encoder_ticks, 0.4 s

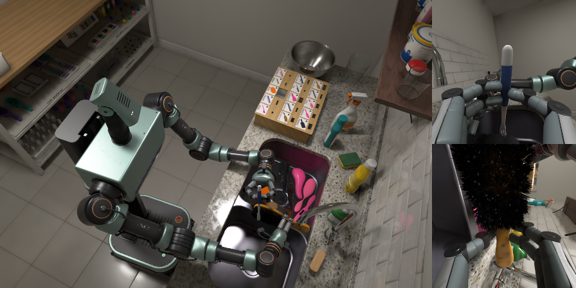R joints 51 -7 48 61 -77 -78, 709 36 988, 22 90 -37, 3 38 93, 21, tips 0 -22 145, 12 19 146, -12 14 146. L joints 28 4 81 108 -82 5, 575 43 1097, 7 -96 27, -97 -12 -19, 7, tips 0 14 129, 12 -10 131, -12 -9 131. Torso joints 687. Base. Camera 528 -468 2193, -15 53 -84, 94 33 4
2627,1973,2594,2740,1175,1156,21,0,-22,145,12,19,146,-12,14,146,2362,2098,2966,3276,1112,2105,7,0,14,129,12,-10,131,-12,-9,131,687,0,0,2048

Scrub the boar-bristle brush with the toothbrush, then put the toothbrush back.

2624,1973,2603,2738,1170,1161,6,0,8,131,12,-4,136,-12,-11,134,2358,2110,2999,3283,1120,2131,0,0,0,119,12,0,126,-12,4,121,687,0,0,2048
